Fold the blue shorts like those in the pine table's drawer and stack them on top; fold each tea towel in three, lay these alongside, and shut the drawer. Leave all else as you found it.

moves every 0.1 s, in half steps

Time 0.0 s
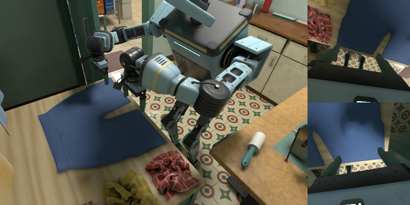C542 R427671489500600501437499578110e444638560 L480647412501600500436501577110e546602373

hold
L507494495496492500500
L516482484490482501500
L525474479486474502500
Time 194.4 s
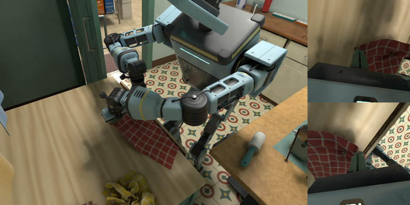C542 R481684456500600500518500598002e444633523 L453685418480594527579500561002e536618379

R507500460500492500500 L517500454500492500500 B495496480
R507500459500492500500 L518500452500490500500e524490463 B495496479
R509500457498492500500 L520500448500490500500 B495496478
R509500455498490500500 L520500446500490500500 B495496477
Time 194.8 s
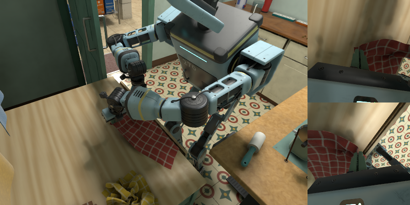C542 R481684455500600500518500598002e447634524 L454685418479594527579500561002e535617376

R507500455500490500500 L521502444500490500500 B495496476
R507500455500490500500 L521500444500490500500 B495495476
R507500453500490500500 L521500442500490500500 B494495476
R507500453500490502500e502496450 L521500444500490498500e528492463 B494495476
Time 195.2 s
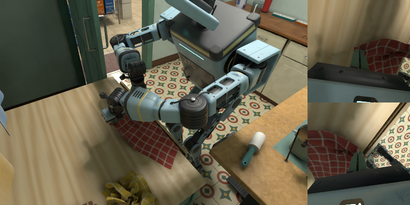C542 R481684455501600500517499599002e451635526 L454685418479594527579500562002e534617374

R509500453500490502500e502494450 L523500444500490500500e530490463 B494496475
R509500453500490500500 L521500442500490500500e530492463 B495496475
R509500453500490500500 L521500442500490500500 B495496476
R507500455498490500500 L520500446500490500500 B495495477
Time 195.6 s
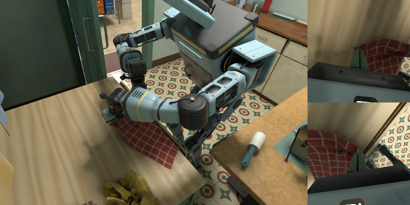C542 R481684455500600501517499599002e456635527 L454685418479594527579500562002e533616372

R507498457498490500500 L520498448500492500500 B495495477
R507500459500492500500 L518498450500492500500 B495496478
R507500459500492500500 L518500452500492500500 B495496479
R509500461500492500500 L517502454500492500500 B495496480
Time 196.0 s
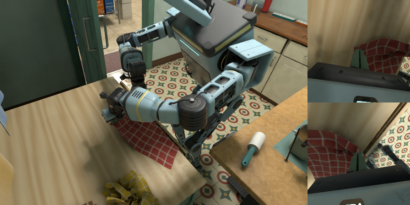C542 R481684455500600500517500599002e460635529 L454685418479594527579500561002e533615371

R508500465500492500500 L515500457500492500500e525492475 B496497481
R506500468500494500500 L515500461500492500500e521490478 B496497483
R504500468500494500500 L513500461500492500500 B497497485
R505500472500494500500 L512502465500494500500 B497497486
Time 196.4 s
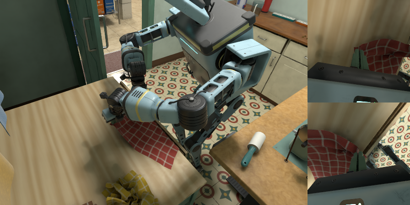C542 R481684455500600501517499599002e464635530 L454685418479594526579500562002e532614370

R505500476500494500500 L511500473500496500500 B497498487
R502500480 L509500477500496500500 B497498489
R502500484498498500500 L506500481500496500500 B498498492
R501500488498498500500 L506502483 B499498494
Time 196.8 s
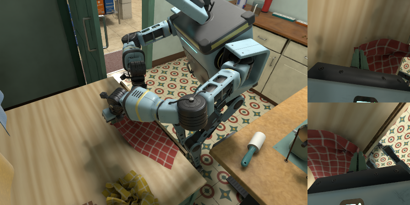C542 R481684455500600500517500598002e467635531 L454685418479594527579500561002e532614370

R501500490500498500500 L503500488500498500500 B499499495
L503500494
hold
hold
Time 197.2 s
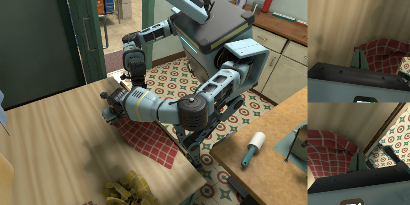C542 R481684455500600500517500599002e468634531 L454685418479594527579500561002e532614370

hold
R506480497494512501500 L498478500500496500500
R513458493489522505500 L498456500500494500500
R515448494487526507500 L498444500500492500500
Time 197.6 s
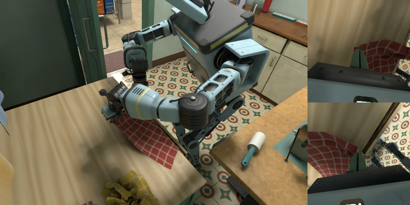C542 R483678454498600495527505596002e468634531 L454679418478594526577500564002e533612369

R515450494487528505500 L498446502500492500500
R515448492487528505500 L496448502500492500500
R515450492487528505500 L496448500500492500500e502470498
R515450494487528507500 L498446500502492500500e502468498
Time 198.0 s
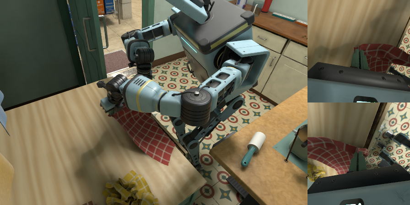C542 R486668453492599487546516587002e467632531 L453668418476594525573501568002e533607368

R513448493487526507500 L498446502502494500500
R508440497489516505500 L496440502502496504500
R502434500492508503500e490460497 L496434500501498508500
R498432502494502503500e486436502 L496430500503500510500
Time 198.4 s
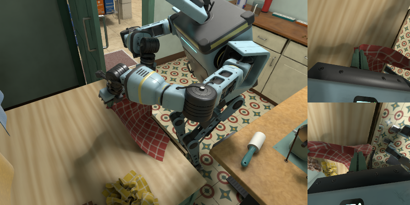C542 R487654452487597480554524580002e466626530 L452654418472593525571503570002e535601367

R498432502496502504500e488436501 L496430500503500510500
R498430502496502504500e492446499 L496432500503500510500
R498432502494502503500e494442503 L496432500503500510500
R498430502494502503500e493432509 L496430500503500510500
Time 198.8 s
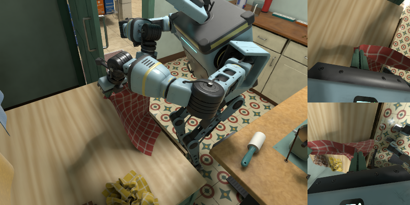C542 R487639453484596476555529579002e463613531 L451639418465590527571507570002e538595366

R498430504494502503500e497440506 L498428502503502510500
R499432506492502503500e499450510 L500432504503502508500
R501434508490502501500e500442520 L499434506
R501434508490500499500e499448524 L501434506502500502500
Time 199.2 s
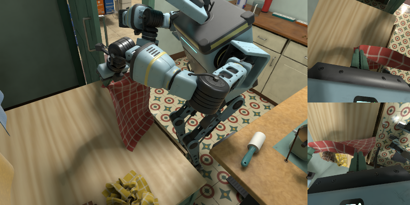C542 R487625454482594471555534576002e463600534 L451625418461587529571509570002e539590366

R501434508490500497500e502460516 L501434508500500504500
R503436508490500499500 L501434506500500504500
R503440506490500499500 L501440506502500504500
R502462504 L502464504
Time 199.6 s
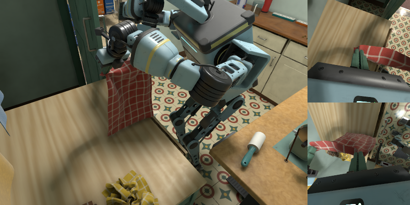C542 R488613455483592465555538574002e463593537 L451613420459586529571511569002e539584367

L500486502
hold
hold
hold
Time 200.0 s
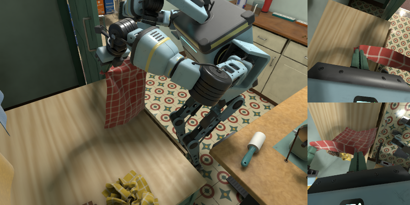C542 R487611456484592464556539574002e463592537 L451611420458586530571511570002e539584368

hold
hold
hold
R505502509498502500500 L503504506
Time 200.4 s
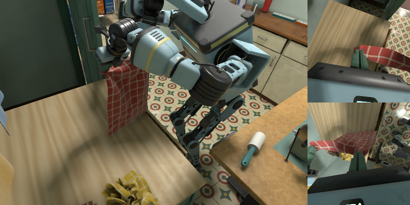C542 R488611456484592464556539574002e463592537 L451611420458586530571511570002e539584368

R510504515 L507506513
R512506519 L510506517
R510508519500500502500 L508506517500498498500
R500510518502502502500 L498510516
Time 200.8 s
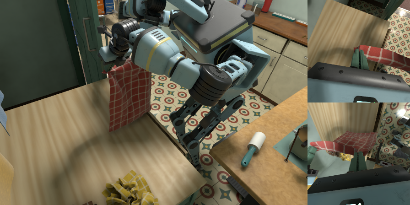C542 R490613460483591463556540573002e463593540 L453612424459586529571510570002e539584368

R488514517504502500500 L488514517498500498500
R482516516506502501500e498500520 L482516516e484498514
R482518516506502503500e499492524 L482516516e484498514
R484516516504502502500e499490524 L484516518500500498500e484500514
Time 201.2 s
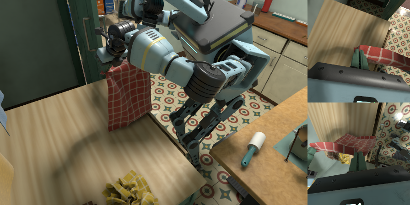C542 R486616463481593467557538573002e462593544 L450616427460587529571510570002e536584371

R486514517504502502500e499494524 L486516517
R484516518506502501500e500496520 L484516516498498498500
R484516516506502501500 L484516516
R482516516504502502500 L482516516
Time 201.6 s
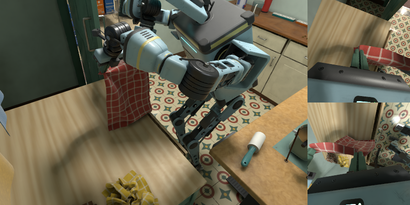C542 R483619467480594471557535574002e462593548 L446619431461588528571509570002e532584374

R484518516504502502500 L484518516500500498500
R484520516504500500500 L484520516
R484522516504500500500 L484522516498500498500
R486524515504502500500 L486524515498500496500
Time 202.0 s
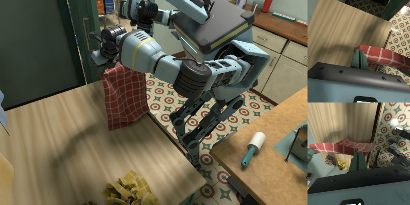C542 R479624470479594474557534575002e462595552 L443624434462589527571508570002e528586377

R486524515504502500500 L486524515
R484524514 L486524515500500498500
R484524514504500500500 L484524516498500498500
R486522515504500500500 L484524514498498498500
